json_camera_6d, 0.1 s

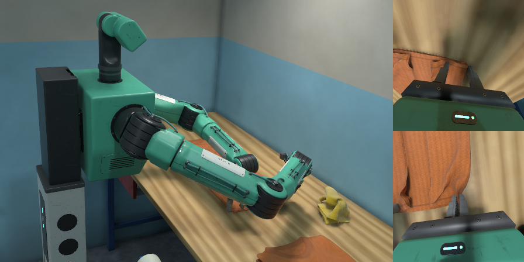R 321 261 1765, -25 70 67, 88 -12 46, 6. L 146 285 1681, -11 79 60, -90 17 -40, 46. Base. Camera 1696, 6 -93 -37
{"right": {"position": [0.321, 0.261, 1.765], "rotation": [-0.399, -0.708, 0.582, 0.882, -0.122, 0.456], "gripper": 0.006}, "left": {"position": [0.146, 0.285, 1.681], "rotation": [0.420, 0.585, -0.694, -0.900, 0.174, -0.399], "gripper": 0.046}, "base": [0.000, 0.000, 0.000]}

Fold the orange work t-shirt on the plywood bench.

{"right": {"position": [0.320, 0.267, 1.765], "rotation": [-0.399, -0.705, 0.586, 0.881, -0.117, 0.459], "gripper": 0.007}, "left": {"position": [0.146, 0.287, 1.682], "rotation": [0.418, 0.586, -0.694, -0.900, 0.165, -0.403], "gripper": 0.040}, "base": [0.000, 0.000, -0.001]}
